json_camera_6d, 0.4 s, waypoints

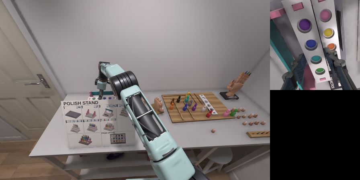R -274 58 870, -28 74 62, 5 65 -76, 47. Base. Head -2 40. Camera 713, 0 -76 -65
{"arm": {"position": [-0.274, 0.058, 0.870], "rotation": [0.959, 0.181, 0.216, 0.047, 0.652, -0.756], "gripper": 0.047}, "base": [0.000, 0.000, 0.000], "head": [-0.034, 0.703]}

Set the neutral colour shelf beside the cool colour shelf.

{"arm": {"position": [-0.274, 0.055, 0.868], "rotation": [0.959, 0.182, 0.216, 0.046, 0.654, -0.755], "gripper": 0.053}, "base": [0.000, 0.000, 0.000], "head": [-0.035, 0.704]}
